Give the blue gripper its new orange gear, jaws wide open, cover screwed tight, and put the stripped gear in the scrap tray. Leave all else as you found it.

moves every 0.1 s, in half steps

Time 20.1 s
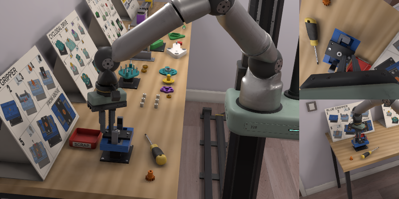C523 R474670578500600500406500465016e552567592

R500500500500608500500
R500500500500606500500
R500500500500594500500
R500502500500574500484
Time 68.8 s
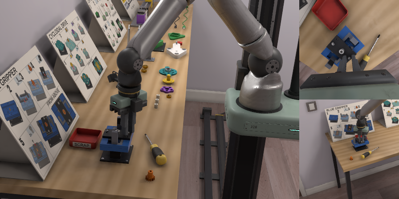C523 R491670576500600500579500562016e546556622

R500500500500610500500
R500500500500608500500
R500500500500608500500
R500500500500610500500
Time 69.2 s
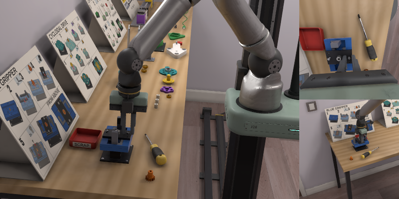C523 R491670576500600500599500484016e550555615

R500500500500610500500
R500500500500608500500
R500500500500608500500
R500500500500610500500
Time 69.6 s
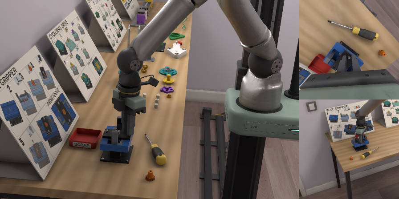C523 R491670576500600500554500416016e554555609

R502500501501610498500
R500500500501608498500
R500500500500608500500e513504477
R500500500500610500500
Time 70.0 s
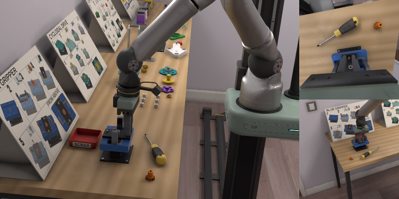C523 R491670576500600500474500404016e557556602

R500500500500610500500
R501500498500610500500
R500502500502608501500
R500500500502608501500
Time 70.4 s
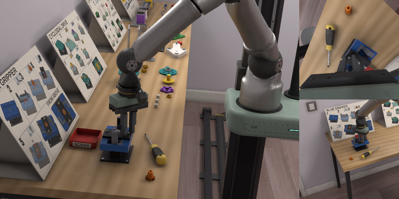C523 R491670576500600500416500446016e561558596

R500500500500610500500
R500500500500610500500
R500500500500606500500
R500500500500592500500
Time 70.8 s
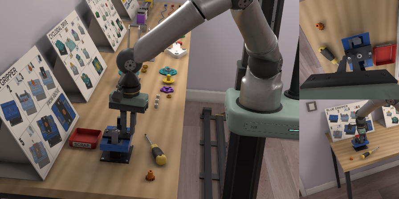C523 R491670576500600500406500534016e564560588

R500500500500574500484
R500500500500542500500
R500502500502506501500
R500502500500456500500
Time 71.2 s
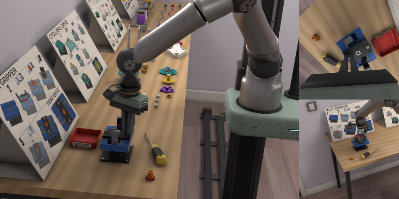C523 R491670576500600500415500552008e566562585

R500502500500412500500
R500502500500394500500
R500502500500390500500
R500502500500390500500
